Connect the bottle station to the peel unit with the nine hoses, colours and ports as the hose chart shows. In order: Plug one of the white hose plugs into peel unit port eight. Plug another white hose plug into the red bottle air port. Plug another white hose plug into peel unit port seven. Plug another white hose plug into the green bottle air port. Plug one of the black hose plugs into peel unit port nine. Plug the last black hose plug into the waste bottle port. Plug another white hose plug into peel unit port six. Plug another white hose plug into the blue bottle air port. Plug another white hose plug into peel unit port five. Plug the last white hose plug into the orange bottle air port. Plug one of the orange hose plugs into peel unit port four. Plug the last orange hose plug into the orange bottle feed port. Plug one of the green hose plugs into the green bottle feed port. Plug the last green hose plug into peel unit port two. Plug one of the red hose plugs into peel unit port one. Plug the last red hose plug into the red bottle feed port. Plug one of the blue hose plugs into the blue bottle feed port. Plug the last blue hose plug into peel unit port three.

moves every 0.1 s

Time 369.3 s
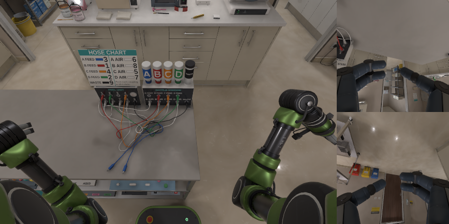C555 R645641326565573521460510591026t500478630i512521630m488521630e569654270 L354641325468572561409495458027t500523629i512479630m488479630e433658253 E500554

B500553500
B500559500
B500563500
B500566500
B500568500
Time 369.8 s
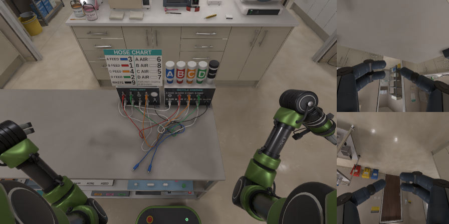C555 R645641326565573521460510591026t500478630i512521630m488521630e570654270 L354641326468572561409495458027t500523629i512479630m488479630e434658253 E500554

B500570500
B500570500
B500568500
B500565500
B500561500
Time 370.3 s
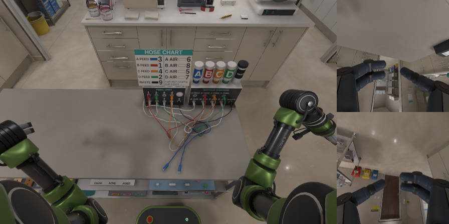C555 R646640326565573521460510591026t500478630i512521630m488521630e571654270 L355641326468572561409495459027t500523629i512479630m488479630e435658253 E500554

B500556500
B500550500
B500544500
B500536500
B500528500
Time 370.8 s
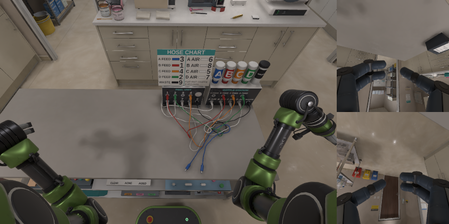C555 R646640326565573521460510591026t500478630i512521630m488521630e571654270 L355641326468572561409495459027t500523629i512479630m488479630e436658253 E500554

B500519500
B500510500
hold
hold
hold
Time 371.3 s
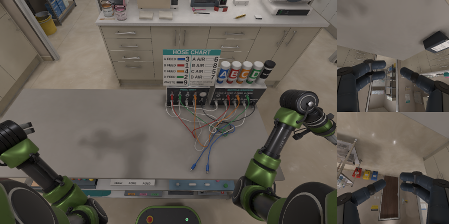C555 R646641326565573521460510591026t500478630i512521630m488521630e571654270 L355641326468572561409495459027t500523629i512479630m488479630e435658253 E500554

hold
hold
hold
hold
hold
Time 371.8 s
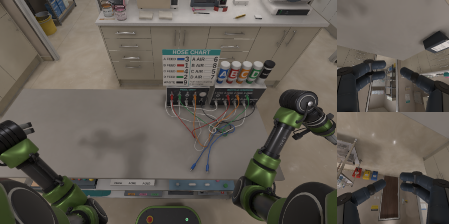C555 R646641326565573521460510591026t500478630i512521630m488521630e570654270 L354641326468572561409495458027t500523629i512479630m488479630e435658253 E500554

R500500500501500500500
R495502507508500501500
R488504515516500501500
R482506523525501501500
R478507529530502502500
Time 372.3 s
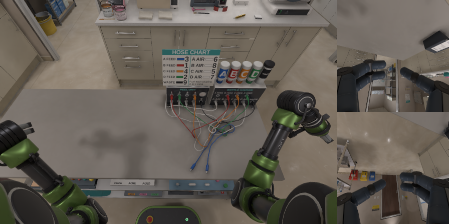C555 R642642331564570532460495592026t500478630i512521630m488521630e568655268 L354641326468572561409495458027t500523629i512479630m488479630e434658253 E500554

R474509534535504503500
R471510537537507505500
R469512535536511509500
R468513530534515514500
R467514523532516518500
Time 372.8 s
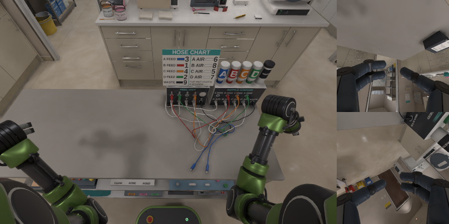C555 R630646347565552556475446580026t500478630i512521630m488521630e563657264 L354641326468572561409495458027t500523629i512479630m488479630e435658253 E500554

R467515517532516520500
R467516511530517522500
R466517506527519524500
R460520503526521523500
R453523499524523521500
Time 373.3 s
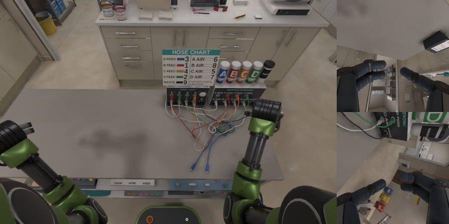C555 R616653352565547559512416553026t500478630i512521630m488521630e560658258 L354641326468572561409495458027t500523629i512479630m488479630e435658253 E500554

R447526493519526522500
R445526487514527524500
R448525483510527528500
R452523480508526530500
R455522479510525531500
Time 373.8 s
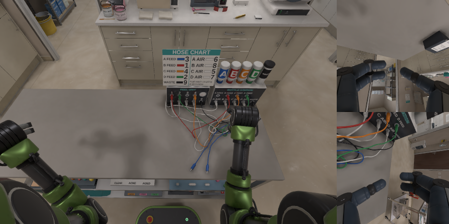C555 R594664348568558545556419518026t500478630i512521630m488521630e556659251 L355641326468572561409495458027t500523629i512479630m488479630e435658253 E500554

R456521477511526529500
R453522475511528527500
R450523471508529526500
R446524467501529527500
R444524464494528528500
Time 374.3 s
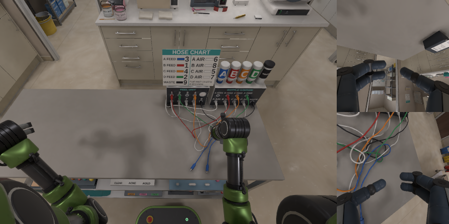C555 R570676336553581526585453474026t500478630i512521630m488521630e555659239 L354641326468572561409495458027t500523629i512479630m488479630e435658253 E500554

R443524463490526529500
R443525462488524530500
R445525462489521530500
R448524463490519529500
R455523468492515526500
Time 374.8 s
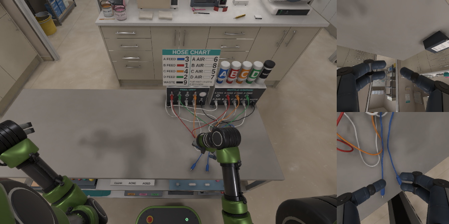C555 R546686321521598501585482450026t500478630i512521630m488521630e557658230 L354641326468572561409495458027t500523629i512479630m488479630e435658253 E500554

R463524473494512522500
R476525482497508515500
R486524489498505509500
R494516495
R498508497500501502500
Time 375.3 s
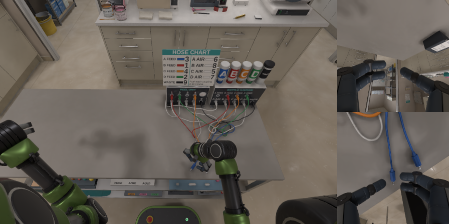C555 R532697312495600492579499439026t500478630i512521630m488521630e558657221 L354641326468572561409495458027t500523629i512479630m488479630e435658253 E500554

hold
hold
hold
R501505499t500502500i500497500m500497500
R501510499t500504498i500497499m500497499
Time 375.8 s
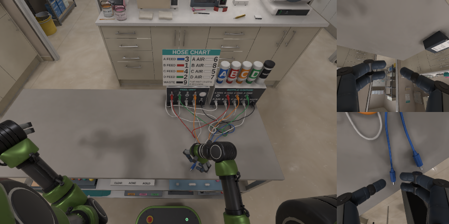C555 R532698312494600492579500438026t500478630i512521630m488521630e558656220 L354641326468572561409495458027t500523629i512479630m488479630e435658253 E500554

R501515499t500502500i500497500m500497500
R500516499501500501500t500505498i500497499m500497499
R500514499t500499501i500500501m500500501
R500511499t500499501
R501506499
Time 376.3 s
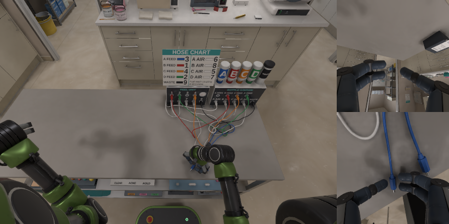C555 R532704312493600493579501438019t500482629i512518630m488518630e558656219 L354641326468572561409495458027t500523629i512479630m488479630e435658253 E500554

R501503499
hold
hold
R500501499t500504500i500495500m500496500
Rt500505500m500495500
R500502499t500505500i500495500m500495500
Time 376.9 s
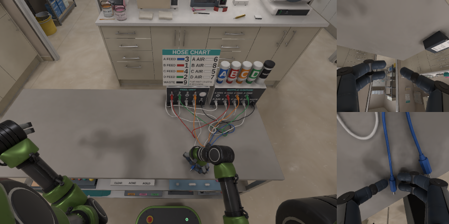C555 R532705312493600493579501438015t500483629i512516631m488516631e558656219 L354641326468572561409495458027t500523629i512479630m488479630e435658253 E500554

R501503499t500505500i500495500m500495500
R501503499t500505500i500495500m500495500
R501504499t500499500i500495500m500500499
Rt500503499i500498499m500497498
Rt500510494i500493496m500491495
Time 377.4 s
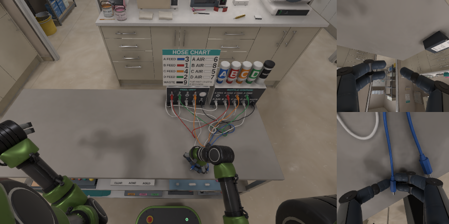C555 R532705312493600493579501438008t500487629i512511630m488513631e558656219 L355641326468572561409495458027t500523629i512479630m488479630e435658253 E500554

Rt500517488i500488493m500486492
Rt500518487i500486492m500484491
hold
R501500499
R502486501499498500500
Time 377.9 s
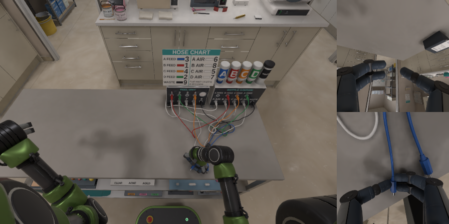C555 R532706312493600493579501438005t500489626i512510629m488512630e558656219 L355641326468572561409495458027t500523629i512479630m488479630e435658253 E500554

R503470503500494500500
R505458509500487500500
R508457513500479500500
R511459520500472500500
R513462524501467500500
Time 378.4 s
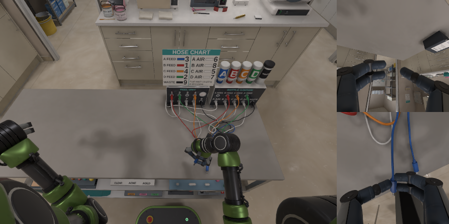C555 R534691316495600492590501457004t500490626i512511630m488512630e556658230 L354641326468572561409495458027t500523629i512479630m488479630e435658253 E500554

R515463526505466501500
R517465528510467502500
R518467529519472505500
R520471530527476506500
R520478530531478504500
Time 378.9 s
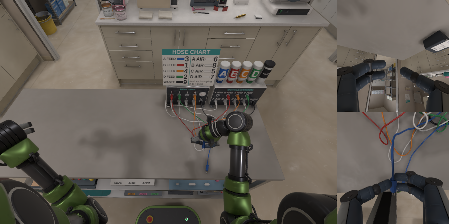C555 R541676329492599510600508503004t500490626i512511630m488512630e556659246 L354641326468572561409495459027t500523629i512479630m488479630e435658253 E500554

R520485530532477499500
R517491529530477492500
R515495526529477485500
R512498522526477480500
R510500519524477476500
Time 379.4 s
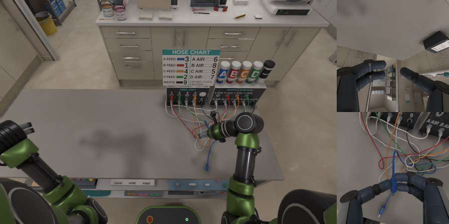C555 R548671341491588546593491535004t500490626i512511630m488512630e556659245 L354641326468572561409495458027t500523629i512479630m488479630e435658253 E500554

R509500516521477474500
R508500514518477472500
R508500513515477471500
R507500512513476470500
R507500511510476470500
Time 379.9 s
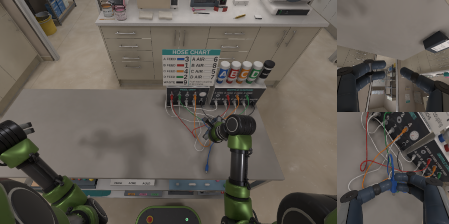C555 R552671350504571570559441556004t500490626i512511630m488512630e555659243 L354641326468572561409495458027t500523629i512479630m488479630e435658253 E500554

R507500510508475469500
R507500511505475469500
R506500511503475469500
R506500511500475469500
R507500511498474469500
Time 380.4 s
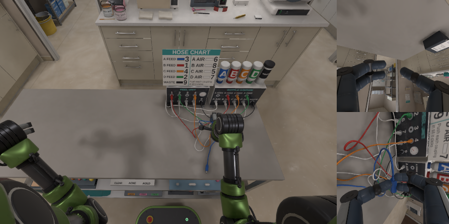C555 R555672355506563578502422563004t500490626i512511630m488512631e555659245 L354641326468572561409495458027t500523629i512479630m488479630e435658253 E500554

R507499512495474469500
R508499513493474470500
R508499514489475471500
R509499516486475472500
R509498518483476474500
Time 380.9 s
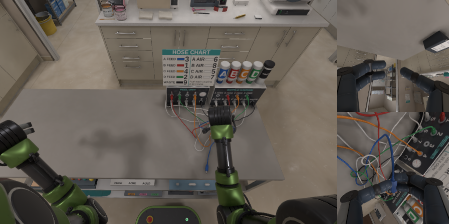C555 R559672361505570572445442560004t500490626i512511630m488512631e554659254 L354641326468572561409495458027t500523629i512479630m488479630e435658253 E500554

R510499520480476476500
R511499523477476478500
R513500525474476481500
R515500528472476486500
R517501531469477491500
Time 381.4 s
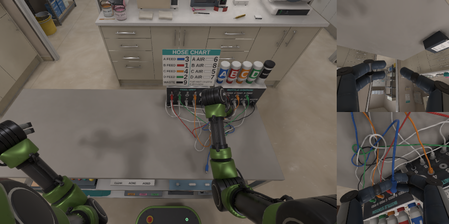C555 R563672370508587549415480548004t500490626i512511630m488512631e552653275 L354641326468572561409495458027t500523629i512479630m488479630e435658253 E500554

R518503534467479496500
R518504535468480501500
R517506533477477502500
R515508530488473501500
R512514528496473500500
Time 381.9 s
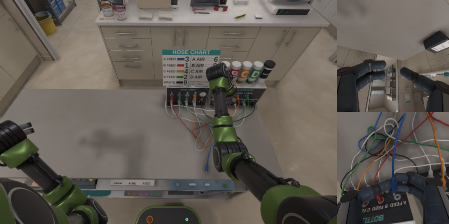C555 R571675385501600508401499516004t500490626i512511630m488512631e554640299 L354641325468572561409495459027t500523629i512479630m488479630e435658252 E500554

R510518526500476500500
R506521523501484500500
R503521519502491500500
R501515512
hold
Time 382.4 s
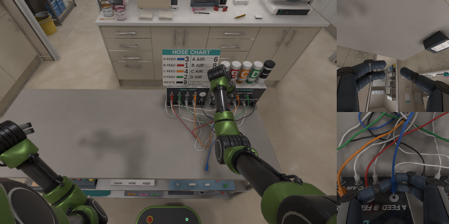C555 R573683395499600507400500493004t500490626i512511630m488512631e556636304 L354641325468572561409495458027t500523629i512479630m488479630e435658252 E500554

R500501500
hold
hold
hold
R500499503499500500500
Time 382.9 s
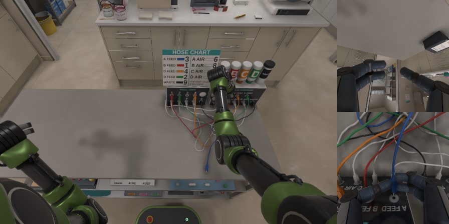C555 R573684396499600508400500492004t500490626i512511630m488512631e556637304 L354641325468572561409495458027t500523629i512479630m488479630e435658253 E500554

R500499506498500500500
R500499508
R500499507
R500499507
R500498507
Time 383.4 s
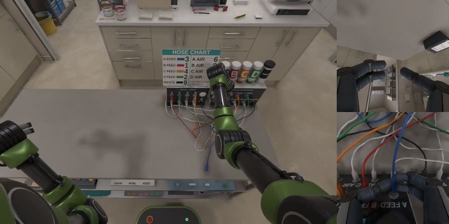C555 R573683399499600506400500492004t500490626i512511630m488512631e556633308 L354641325468572561409495459027t500523629i512479630m488479630e435658252 E500554

R500499509
R500499511
R500499512
R500499513
R500498514
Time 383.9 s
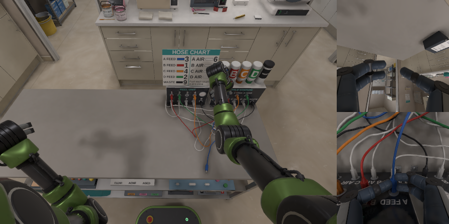C555 R573684403499600506400500492004t500490626i512511630m488512631e556630312 L354641326468572561409495458027t500523629i512479630m488479630e435658254 E500554

R501499511
hold
R501499509
R500499505
R500499501
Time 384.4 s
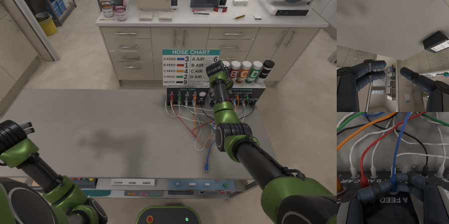C555 R573684404499600505400500492004t500491625i512511630m488513631e556629313 L355641326468572561409495458027t500523629i512479630m488479630e435658254 E500554

R500499498
R500499496
R500499496
hold
hold
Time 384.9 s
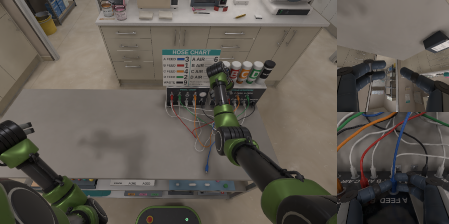C555 R573684401499600506400500492004t500490625i512511630m488512631e556631309 L354641325468572561409495459027t500523629i512479630m488479630e435658252 E500554

hold
hold
R500498498t500514491
R500498499t500509494i500491494m500490493
R500496499t500497501i500502499m500500498
R500492498500501500500t500489503i500509500m500508499
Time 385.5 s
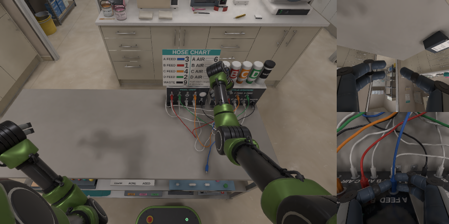C555 R573683401499600506400500492007t500488626i512512630m488513631e556631310 L354641325468572561409495458027t500523629i512479630m488479630e435658252 E500554

R499481492500504500500t500487504i500510501m500509500
R498472485500507500500i500509501m500509501
R496473478500514500500t500495502i500504501m500504501
R495479472501521500500t500499500i500501500m500501500
R493487468504526500500
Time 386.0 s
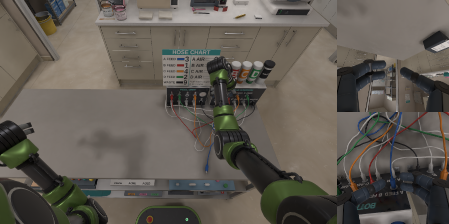C555 R572673394500600507401500511027t500477630i512521631m488522631e555633307 L354641325468572561409495458027t500523629i512479630m488479630e435658252 E500554

R491493464509528500500
R490498460518526499500
R489500457526523499500
R489501455530522502500
R490501456531523506500
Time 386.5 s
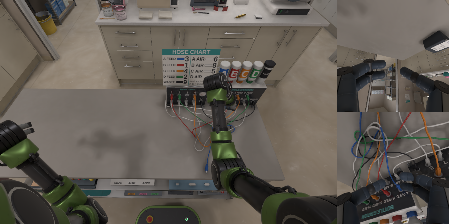C555 R567672377507592538412488545027t500478629i512521631m488521631e553648286 L354641325468572561409495458027t500523629i512479630m488479630e435658252 E500554

R491501460529524511500
R492501464526524515500
R493501468524525518500
R493501471521525521500
R494501474519526524500
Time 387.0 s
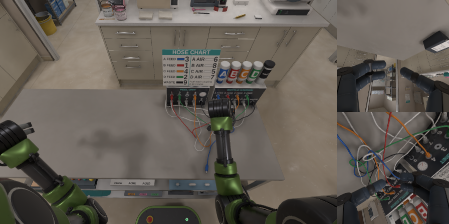C555 R563673363507573568441449562027t500478629i512521631m488521631e554658260 L354641326468572561409495458027t500523629i512479630m488479630e435658253 E500554

R495501476516526526500
R495501478513526527500
R495500480510526528500
R496500482507526529500
R496500483505526529500
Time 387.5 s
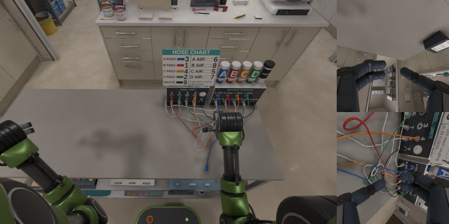C555 R561673356508564576488425565027t500478629i512521631m488521631e555659246 L354641326468572561409495458027t500523629i512479630m488479630e435658253 E500554

R496500483502526529500
R496499483500526530500
R496499483498525530500
R496499484496525531500
R496499483494525530500
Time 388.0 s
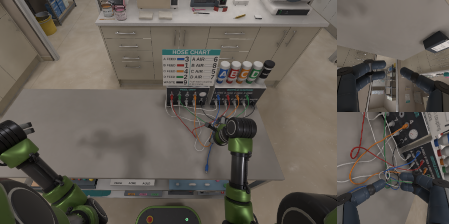C555 R558673348508569572552435556027t500478629i512521631m488521631e555659240 L354641326468572561409495458027t500523629i512479630m488479630e435658253 E500554

R497499483492525530500
R496499481490524529500
R496499481488524529500
R495500478485523528500
R494502476482523526500
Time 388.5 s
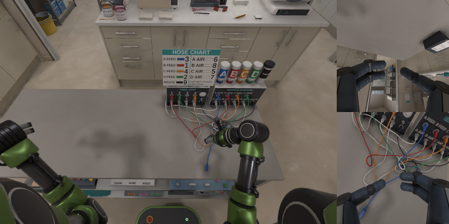C555 R556673339499583556590476537027t500478629i512521631m488521631e554659238 L354641326468572561409495458027t500523629i512479630m488479630e435658253 E500554

R493506471478523522500
R491511468475524518500
R490518464471524512500
R489524461469523506500
R488529461468520501500
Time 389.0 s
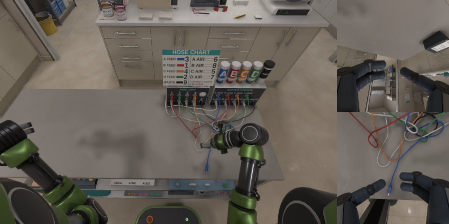C555 R552680324495598520600504505027t500478629i512521631m488521631e554659236 L354641326468572561409495458027t500523629i512479630m488479630e435658253 E500554

R488532462470518498500
R490533467475517498500
R492532472482517498500
R495530480490514499500
R497526487496510499500
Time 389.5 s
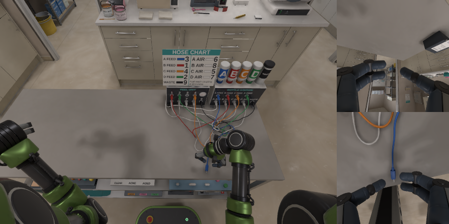C555 R548694311498600490598500479027t500478629i512521631m488521631e554658230 L354641326468572561409495458027t500523629i512479630m488479630e435658253 E500554

R499517494
hold
hold
hold
hold
hold
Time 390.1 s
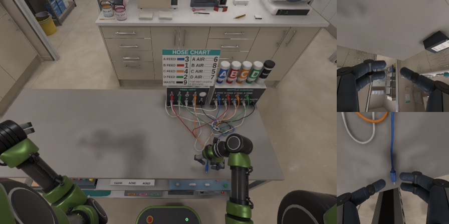C555 R548698310498600490597499477027t500478629i512521631m488521631e553658228 L354641326468572561409495459027t500523629i512479630m488479630e435658253 E500554

hold
R501505498500501501500t500502499i500499499m500499499
R501510498t500508497i500494498m500494498
R501515498t500503499i500498499m500498499
R501516499t500508496i500493498m500494498
R501515499t500498502i500501501m500500501
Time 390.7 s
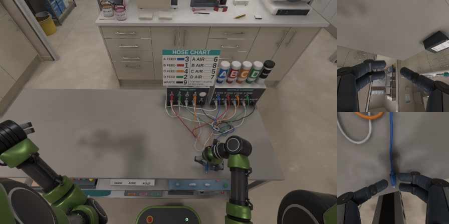C555 R548702310497599490597500476018t500483627i512517629m488518629e553658227 L354641326468572561409495458027t500523629i512479630m488479630e435658253 E500554

R501512499
hold
hold
R500500498
hold
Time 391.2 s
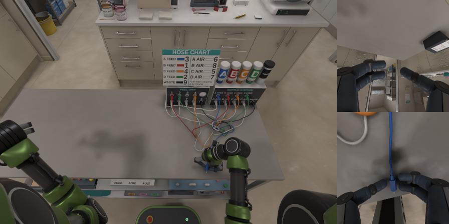C555 R548705310498599490597500476020t500481629i512518630m488518630e553658226 L354641326468572561409495458027t500523629i512479630m488479630e435658253 E500554

hold
R501501499t500504500i500496500m500496500
Rt500505500
R501502499t500505500i500495500m500496500
R500502499t500505500i500495500m500495500
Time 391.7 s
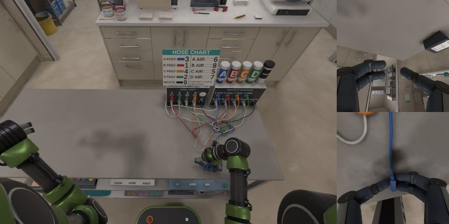C555 R548705310497600490597500476012t500486629i512514630m488514630e553658226 L354641326468572561409495458027t500523629i512479630m488479630e435658253 E500554

R500503499t500504500i500495500
R501504499t500499500i500495500m500501500
Rt500502499i500498499m500498499
Rt500510494i500493496m500492496
Rt500517488i500489493m500486492
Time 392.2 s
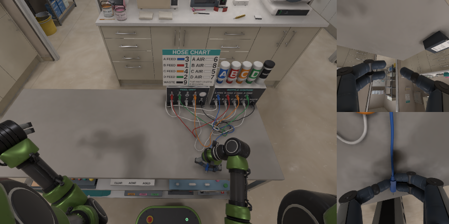C555 R548706310497600491597500476006t500488627i512511629m488512630e553658227 L355641326468572561409495458027t500523629i512479630m488479630e435658253 E500554

Rt500518487i500487492m500485492
hold
R500499499t500516489
R500486501500498500500
R499470503500494500500t500515490
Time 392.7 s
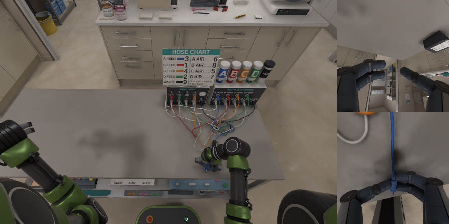C555 R548705310498600490597500476005t500490626i512511629m488512630e553658226 L354641326468572561409495458027t500523629i512479630m488479630e435658253 E500554

R498458510502488500500
R496455516504482501500
R495455523512480502500
R493456528520479504500
R492458532527479505500
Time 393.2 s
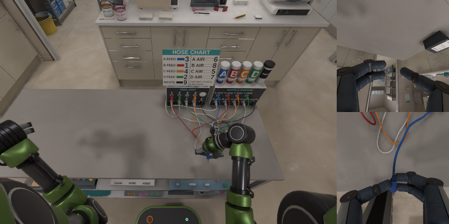C555 R545684319496600507600504504005t500490626i512511629m488512630e555659236 L354641326468572561409495459027t500523629i512479630m488479630e435658253 E500554

R492462534530477504500
R492470535530475500500
R492478534528474496500
R492487531526473490500
R492492528525474486500
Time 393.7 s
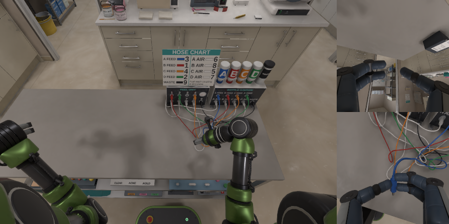C555 R542674334490590542592493538005t500490626i512511629m488512630e555659241 L354641326468572561409495458027t500523629i512479630m488479630e435658253 E500554

R493496524523474481500
R493498521521474479500
R494499518519474476500
R495500517517474475500
R496500516515474474500
